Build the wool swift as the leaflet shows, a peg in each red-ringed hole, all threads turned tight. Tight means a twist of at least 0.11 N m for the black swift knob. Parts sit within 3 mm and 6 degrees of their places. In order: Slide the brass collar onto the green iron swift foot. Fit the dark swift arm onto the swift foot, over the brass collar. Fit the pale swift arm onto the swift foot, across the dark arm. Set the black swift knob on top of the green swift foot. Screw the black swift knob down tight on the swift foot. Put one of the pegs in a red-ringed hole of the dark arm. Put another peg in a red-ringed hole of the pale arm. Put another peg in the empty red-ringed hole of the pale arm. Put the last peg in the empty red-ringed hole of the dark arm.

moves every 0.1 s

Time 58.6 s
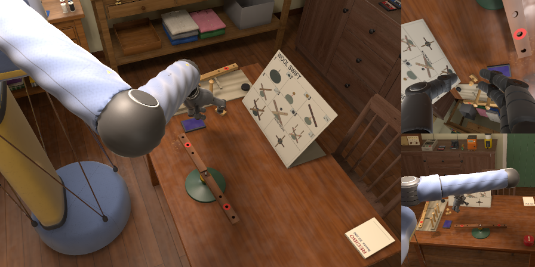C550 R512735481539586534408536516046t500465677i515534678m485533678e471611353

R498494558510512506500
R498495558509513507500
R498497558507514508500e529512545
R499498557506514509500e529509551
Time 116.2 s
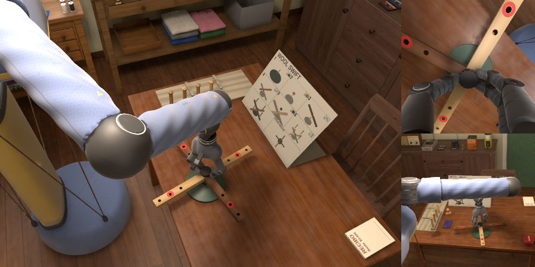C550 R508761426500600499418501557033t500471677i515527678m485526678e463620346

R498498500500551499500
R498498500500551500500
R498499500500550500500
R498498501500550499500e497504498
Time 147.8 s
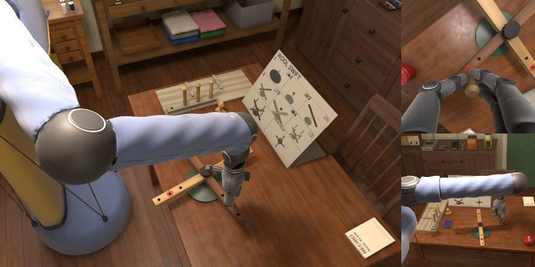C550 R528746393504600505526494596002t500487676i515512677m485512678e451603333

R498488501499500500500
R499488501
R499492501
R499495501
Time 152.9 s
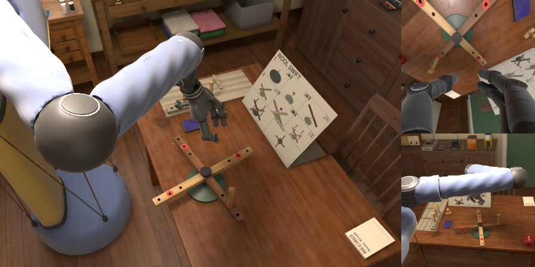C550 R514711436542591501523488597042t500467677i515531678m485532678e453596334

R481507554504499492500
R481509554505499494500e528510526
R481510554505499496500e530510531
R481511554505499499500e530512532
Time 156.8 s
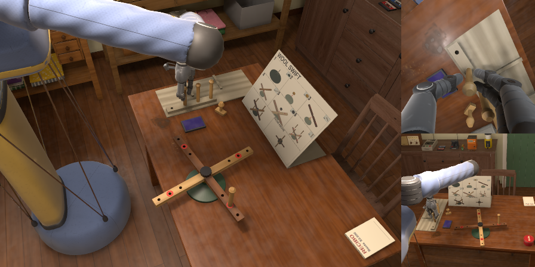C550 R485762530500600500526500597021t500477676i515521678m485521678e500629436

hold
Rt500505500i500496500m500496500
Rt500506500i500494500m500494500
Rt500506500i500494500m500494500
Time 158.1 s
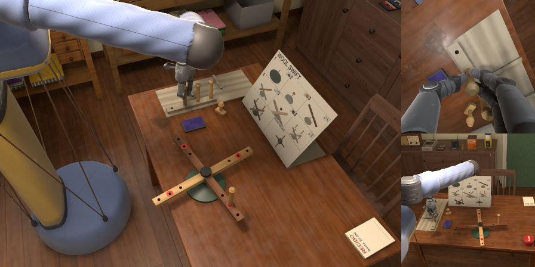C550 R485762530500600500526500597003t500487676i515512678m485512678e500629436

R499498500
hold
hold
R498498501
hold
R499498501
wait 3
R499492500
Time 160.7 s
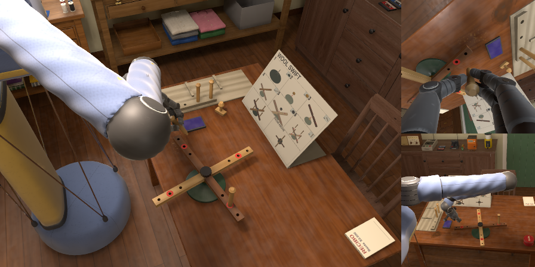C550 R479739462548587511519478596003t500487676i515512678m485512678e470617353

R495497446493501505500e464481458
R496497445494502508500e462478459
R496497445495502511500
R496498445496501515500
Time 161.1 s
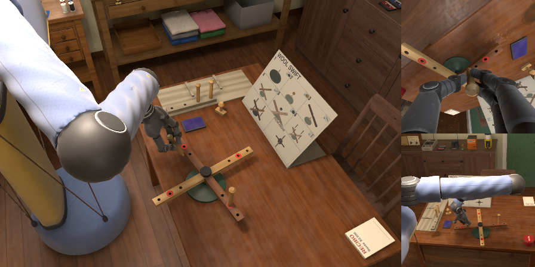C550 R477739438539592503523488597003t500487676i515512678m485512678e454608336

R496499445497501517500
R497500445499501518500
R498501448501500518500
R498503457502500516500
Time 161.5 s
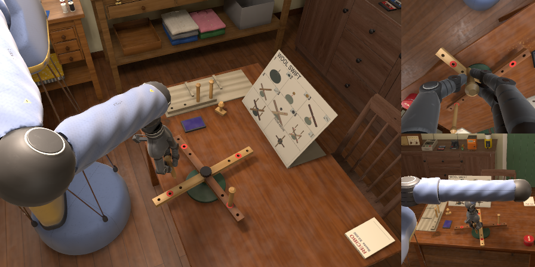C550 R475739415515599502525495597003t500487676i515512678m485512678e436602323

R498503467502500513500
R499503479502500508500
R500502488501501505500
R498502495
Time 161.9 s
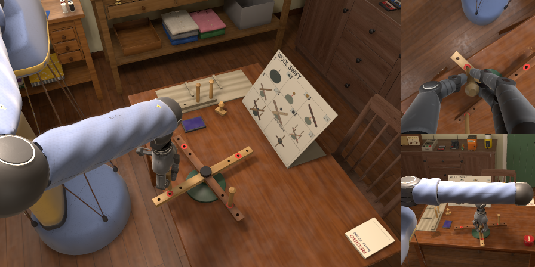C550 R475741405501600505526495596003t500487676i515512678m485512678e429601319

R499501499
hold
hold
hold
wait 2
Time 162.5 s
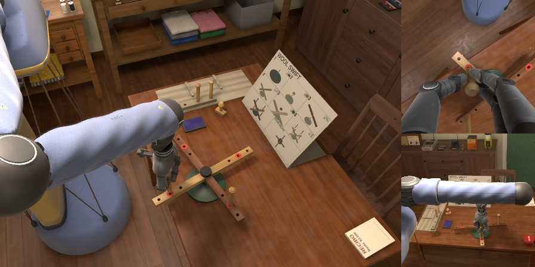C550 R475742404501600505526495596003t500487676i515512678m485512678e430601319

R498500501
R498502501
R498504500
R499504500
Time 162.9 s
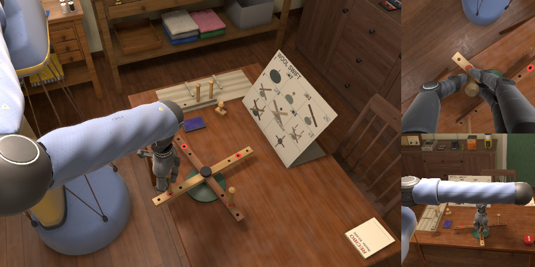C550 R474744404501600504526496596003t500487676i515512678m485512678e430601319

R499504501
R499504501
R499505501
R499504501
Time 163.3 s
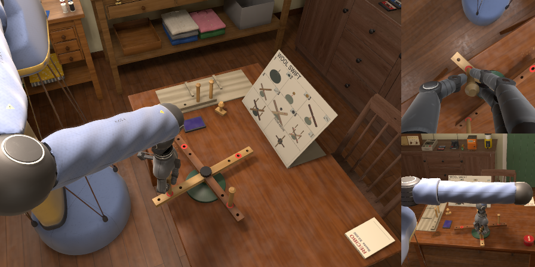C550 R475746404501600504526496596003t500487676i515512678m485512678e431602320

R499504501
R499504500
R498503500
R498501501
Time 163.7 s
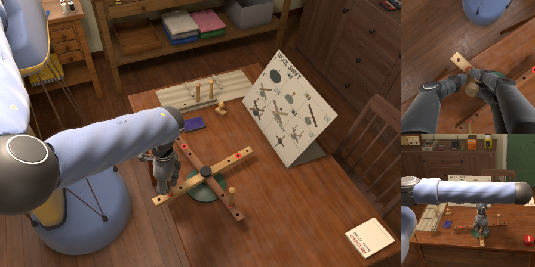C550 R474748404501600505526495596003t500487676i515512678m485512678e432603321

R498500501
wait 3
Rt500504498i500497499m500497499
R499498501t500498500i500503500m500503500
Rt500492500i500507500m500507500
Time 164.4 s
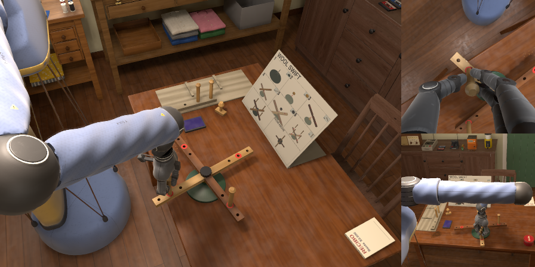C550 R474748404501600505526495596005t500486676i515514678m485514678e432603321

Rt500491500i500508500m500508500
Ri500507500m500507500
Ri500503500m500503500
hold
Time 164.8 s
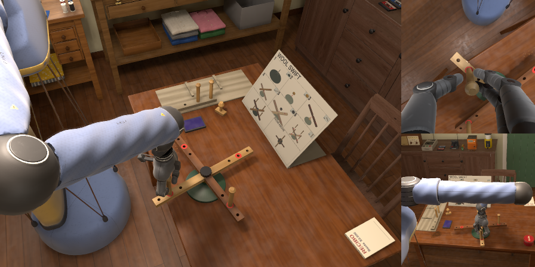C550 R474748404501600505526495596021t500477676i515521678m485521678e432603321

hold
Rt500501500
hold
hold
R499488501t500496500i500503500m500503500
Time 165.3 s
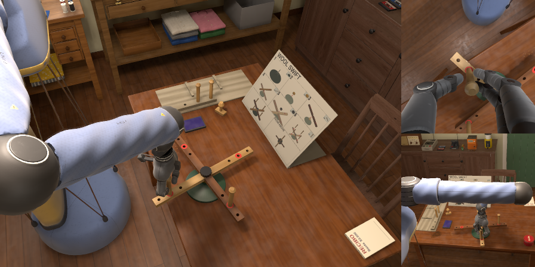C550 R474748404501600505526495596020t500478676i515521678m485521678e432603321

R499477501t500489500i500511500m500511500
R499466501
R498458501
R500450504499500499500
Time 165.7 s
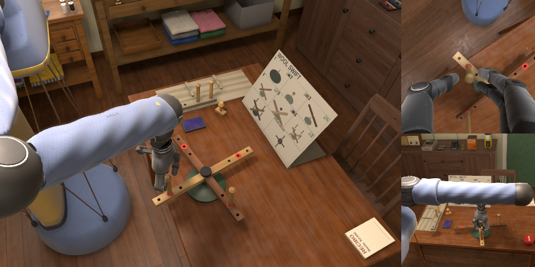C550 R474736404501600505526495596040t500468676i515531678m485531678e426600317

R501448509499500498500
R502450521498500494500
R504456534497500490500e515494506
R506466546497500486500e531494515
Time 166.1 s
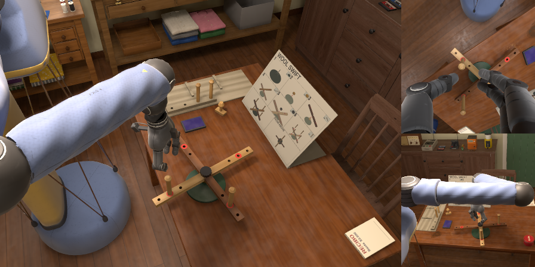C550 R476716411510599502526495597042t500467676i515532678m485532678e426597317

R508477553497499483500
R507487557499499483500
R507494559502500484500
R507500558504500485500
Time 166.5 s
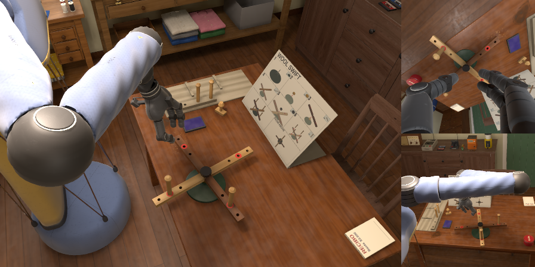C550 R480709434533594501524490597042t500467676i515532678m485532678e449597331

R507504557505499487500e546508539
R507507556505498490500
R508509556506498493500
R508511556506499496500
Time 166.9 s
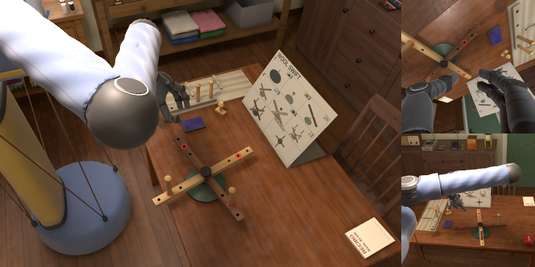C550 R485713458547588509520480596042t500467676i515532678m485532678e470601351

R508512555506499498500e528515535
R508514556506499501500e525513535
R508515555505498504500e521511535
R509515555503498507500
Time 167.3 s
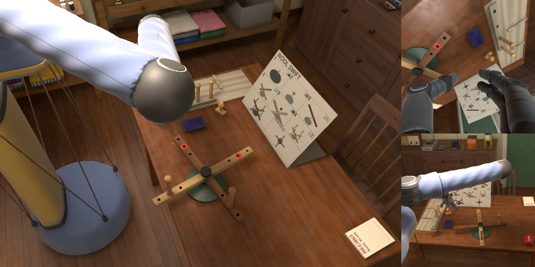C550 R489719481545588515519473594042t500467676i515532678m485532678e484606371

R510515554502499509500
R509517554500499511500
R509519554499499512500e521507548
R509520553497500513500
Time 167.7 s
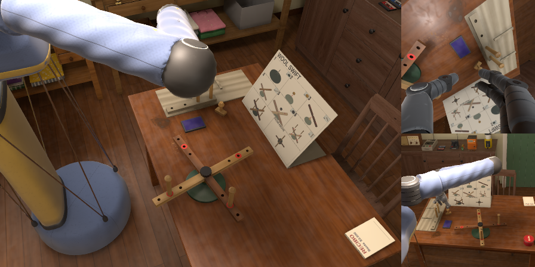C550 R493727504531594516522477595042t500467676i515532678m485532678e495610393

R510520553495500514500
R510521553494500515500
R510522550493500515500e513510565
R508520543493500513500
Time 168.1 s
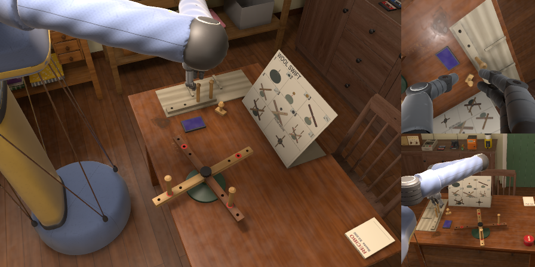C550 R498737525511599507526490596042t500467676i515532678m485532678e502614420

R505517534494500509500
R503512521496500506500
R501507511498500503500
R500503505
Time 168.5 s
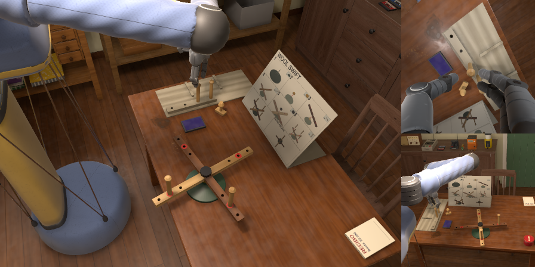C550 R500743535500600500526500596042t500467676i515532678m485532678e503618436

R499502502
hold
hold
hold
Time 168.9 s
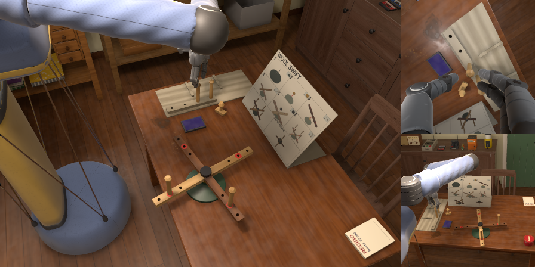C550 R500744535500600500526500596042t500467676i515532678m485532678e503618437

R499507502t500507500i500492500m500492500
R499517503499499500500t500501500i500499500m500499500
R499524502t500504499i500497499m500497499
R499525501t500504500i500496500m500496500
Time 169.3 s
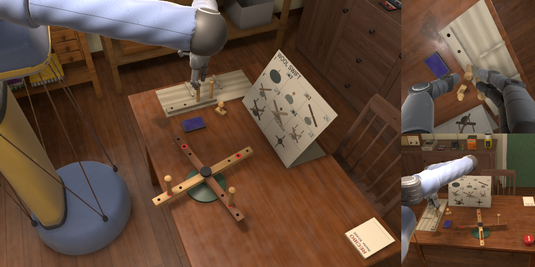C550 R500751536500600499525501597035t500470676i515529678m485529678e502622439

R498526500t500504501i500496501m500496501e496516503
R498523500t500503501i500497501m500497501e497512503
R498517500t500503500i500496500m500496500
R499510501t500503499i500497499m500497499
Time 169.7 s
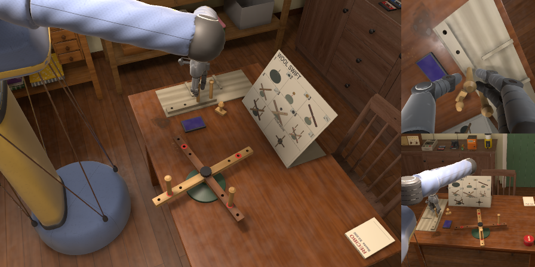C550 R500761536500600499525501597027t500475677i515524678m485524678e501628441

R500504501t500502500i500497500m500497500
Rt500502500i500498500m500498500
R498500500t500500501
hold
